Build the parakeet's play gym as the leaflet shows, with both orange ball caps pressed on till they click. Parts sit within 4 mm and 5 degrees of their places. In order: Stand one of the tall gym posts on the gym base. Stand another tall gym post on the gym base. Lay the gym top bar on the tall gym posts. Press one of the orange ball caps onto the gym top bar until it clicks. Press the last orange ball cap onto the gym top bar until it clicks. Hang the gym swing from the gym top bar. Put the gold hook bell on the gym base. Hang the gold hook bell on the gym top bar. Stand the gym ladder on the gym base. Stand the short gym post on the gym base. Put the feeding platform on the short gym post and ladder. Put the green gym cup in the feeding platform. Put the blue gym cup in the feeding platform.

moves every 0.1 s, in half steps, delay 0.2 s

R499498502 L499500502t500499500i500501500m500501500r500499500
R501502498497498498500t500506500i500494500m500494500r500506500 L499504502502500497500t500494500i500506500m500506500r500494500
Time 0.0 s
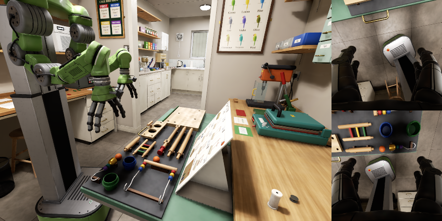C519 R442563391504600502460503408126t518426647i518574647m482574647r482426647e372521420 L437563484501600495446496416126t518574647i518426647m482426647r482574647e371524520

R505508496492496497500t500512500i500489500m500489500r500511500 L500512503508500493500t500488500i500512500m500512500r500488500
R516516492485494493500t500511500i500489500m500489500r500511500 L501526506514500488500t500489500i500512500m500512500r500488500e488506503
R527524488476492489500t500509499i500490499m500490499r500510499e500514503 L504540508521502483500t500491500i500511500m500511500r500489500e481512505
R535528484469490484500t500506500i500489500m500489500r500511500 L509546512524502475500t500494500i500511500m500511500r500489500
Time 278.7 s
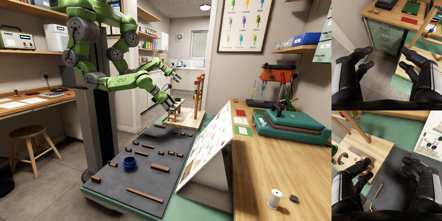C519 R509572462565567534522526406066t518459647i518541647m482541646r482459646e397535470 L530546605582557502502500400060t518538647i518462647m482462646r482538647e422534558

R450526398502496491500
R447524399500498490500
R446524400499500489500
R444522402497500488500
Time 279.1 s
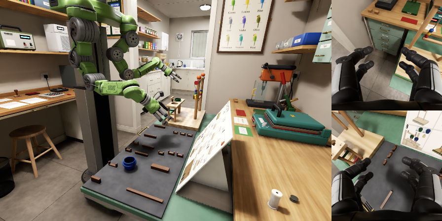C519 R500578441568563538528526408066t518459647i518541647m482541646r482459646e398536466 L530546605582557502502500400060t518538647i518462647m482462646r482538647e422534558

R443520403494502488500
R440518404493504487500
R437516404492506484500
R436514406492508484500
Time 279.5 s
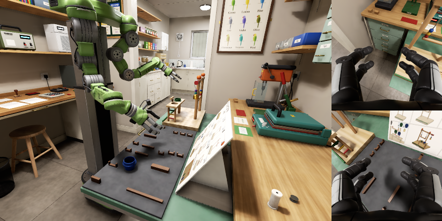C519 R488582420574557536529521407066t518459647i518541647m482541646r482459646e399537460 L530546605582557502502500400060t518538647i518462647m482462646r482538647e422534558

R435512407489512484500
R435508407488514483500
R436506413486516482500
R441504422485516483500
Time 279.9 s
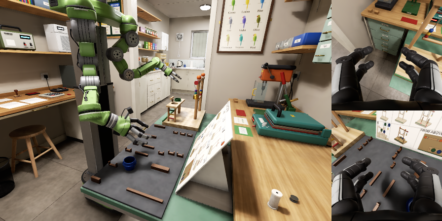C519 R473585398584548527525510404066t518459647i518541647m482541646r482459646e397538453 L530546605582557502502500400060t518538647i518462647m482462646r482538647e422534558

R455502440489512489500
R470500460493508492500
R485500481495506496500
hold
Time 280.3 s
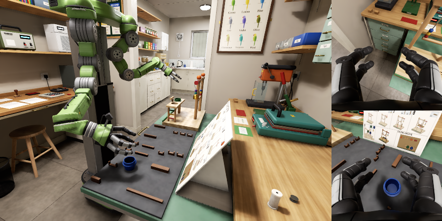C519 R464585384590541516517501401066t518459647i518541647m482541646r482459646e394539447 L530546605582557502502500400060t518538647i518462647m482462646r482538647e422534558

hold
hold
hold
hold
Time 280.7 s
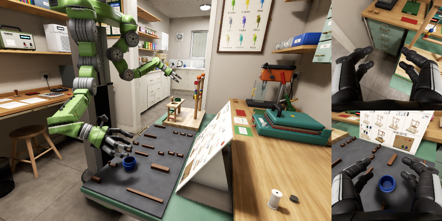C519 R463586384590541514516500401066t518459647i518541647m482541646r482459646e394539448 L530546605582557502502500400060t518538647i518462647m482462646r482538647e422534558

R500498503
R502496504
hold
hold
R499500502
